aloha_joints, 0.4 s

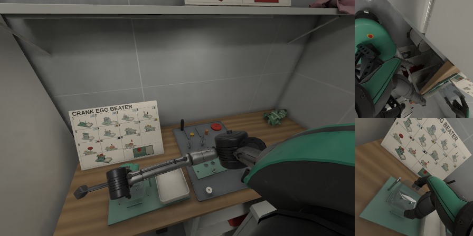R joints 50 30 -82 107 16 -90 92, 428 -55 955, 0 -3 -100, 96 -29 1, 70, tips 15 4 125, 24 89 125, 7 89 125, -10 42 56, -22 42 51. L joints -24 19 12 78 96 -72 61, 275 231 834, 37 -91 18, -12 15 98, 96, tips 15 12 123, 21 -106 124, 4 -106 125, -13 -107 122, -28 -104 102. Torso joints 426. Base. Head -34 36. Camera 75 -49 1501, 67 -45 -59, -56 -83 0
[-0.419, 0.335, 0.214, 1.363, 1.671, -1.256, 1.063, 1.00, 0.015, 0.012, 0.123, 0.021, -0.106, 0.124, 0.004, -0.106, 0.125, -0.013, -0.107, 0.122, -0.028, -0.104, 0.102, 0.873, 0.529, -1.437, 1.870, 0.273, -1.579, 1.614, 0.73, 0.015, 0.004, 0.125, 0.024, 0.089, 0.125, 0.007, 0.089, 0.125, -0.010, 0.042, 0.056, -0.022, 0.042, 0.051, 0.426, 0.000, 0.000, 0.000, -0.592, 0.630]

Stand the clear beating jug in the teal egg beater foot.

[-0.419, 0.335, 0.214, 1.363, 1.670, -1.255, 1.063, 1.00, 0.015, 0.012, 0.123, 0.021, -0.106, 0.124, 0.004, -0.106, 0.125, -0.013, -0.107, 0.122, -0.028, -0.104, 0.102, 0.856, 0.514, -1.486, 1.872, 0.182, -1.613, 1.646, 0.58, 0.016, 0.018, 0.125, 0.023, 0.082, 0.126, 0.006, 0.081, 0.124, -0.010, 0.042, 0.056, -0.021, 0.041, 0.052, 0.426, 0.000, 0.000, 0.000, -0.592, 0.629]
